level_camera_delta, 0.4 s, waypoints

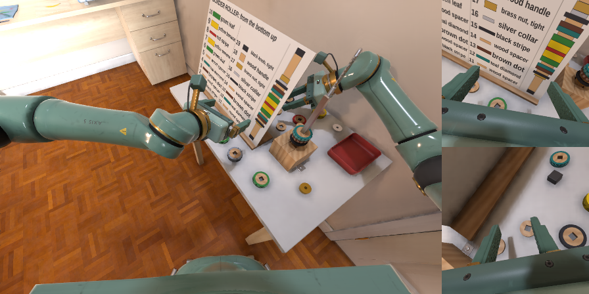R 228 408 439, -68 70 21, 31 1 95, 49. L 20 340 322, 55 47 69, 78 1 -63, 110. Base. Camera 1183, 0 85 53, 100 0 0

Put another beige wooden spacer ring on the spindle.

R491524522501501498500 L500501500500500500500 B500500500
